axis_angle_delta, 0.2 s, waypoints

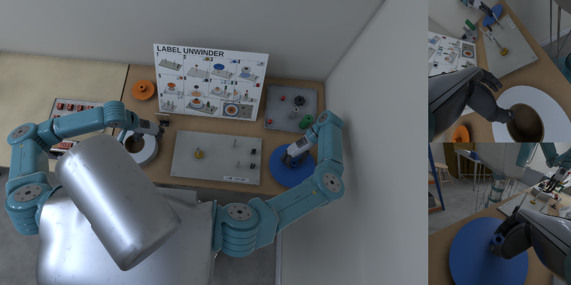R 327 -481 34, -36 -11 -93, -28 96 0, 22, tips 15 28 124, 21 64 125, 4 66 125. L 358 101 92, -8 24 -97, -30 92 26, 60, tips 15 -9 124, 21 -84 125, 4 -84 126. Base. Camera 34 -185 1077, 32 3 -95, 10 -100 0

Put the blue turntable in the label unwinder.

right position: 0.0 1.3 3.7; rotation: 0.09 0.00 -1.00 3.4; gripper: 0.7; thumb: 0.2 2.1 -0.6; index: -0.1 -1.3 -0.4; middle: 0.1 -0.8 -0.2
left position: 0.0 0.0 0.0; thumb: 0.0 0.0 0.0; index: 0.0 0.0 0.0
base: 0.0 0.0 0.0
